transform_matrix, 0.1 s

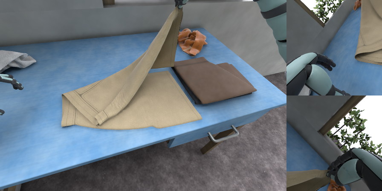R 660 -222 1097, 25 2 -97, 96 10 25, 0, tips 15 37 102, 18 49 106, 5 46 104. L 526 288 911, 16 -6 -99, -93 32 -17, 67, tips 12 0 104, 18 -79 105, 3 -79 105. Base. Head -11 34. Camera 225 -17 1233, 62 -16 -77, -19 -98 6
right matrix: -0.107 0.962 0.252 0.660 0.994 0.105 0.022 -0.222 -0.005 0.253 -0.967 1.097; gripper: 0.000; thumb: 0.015 0.037 0.102; index: 0.018 0.049 0.106; middle: 0.005 0.046 0.104
left matrix: -0.324 -0.933 0.157 0.526 -0.946 0.319 -0.059 0.288 0.005 -0.168 -0.986 0.911; gripper: 0.067; thumb: 0.012 0.000 0.104; index: 0.018 -0.079 0.105; middle: 0.003 -0.079 0.105
base: 0.000 0.000 0.000
head: -0.200 0.601

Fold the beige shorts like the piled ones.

right matrix: -0.107 0.962 0.252 0.664 0.994 0.105 0.022 -0.221 -0.005 0.253 -0.967 1.097; thumb: 0.019 0.069 0.080; index: 0.016 0.020 0.089; middle: 0.004 0.034 0.098
left matrix: -0.322 -0.934 0.156 0.527 -0.947 0.317 -0.058 0.288 0.004 -0.167 -0.986 0.911; gripper: 0.066; thumb: 0.013 -0.001 0.105
base: -0.002 0.000 0.000
head: -0.198 0.602
